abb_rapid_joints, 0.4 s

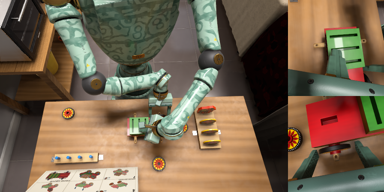R joints 57 -2 -105 84 55 -105 146, 393 49 36, 52 -11 -84, -20 -98 0, 80. L joints 64 5 -82 56 117 -81 -55, 458 -55 90, -27 -46 -84, -87 50 1, 0. Torso joints 379. Base. Camera 645 -105 885, -40 11 -91, 24 97 1
T_ROB_R: MoveAbsJ [57.0,-2.0,-105.3,83.9,55.0,-105.5,145.9], vmax, fine, tool0;
T_ROB_R: g_MoveTo 79.6;
T_ROB_L: MoveAbsJ [64.3,5.4,-81.5,56.1,117.1,-80.9,-54.9], vmax, fine, tool0;
T_ROB_L: g_MoveTo 0.0;
Set_torso [379.1];
Set_base [0.0,0.0,0.0];

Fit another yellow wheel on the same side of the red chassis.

T_ROB_R: MoveAbsJ [57.2,-1.6,-104.3,86.3,56.4,-108.5,147.2], vmax, fine, tool0;
T_ROB_R: g_MoveTo 79.7;
T_ROB_L: MoveAbsJ [63.8,4.7,-81.7,54.7,116.5,-80.5,-55.6], vmax, fine, tool0;
Set_base [0.2,-0.1,0.0];
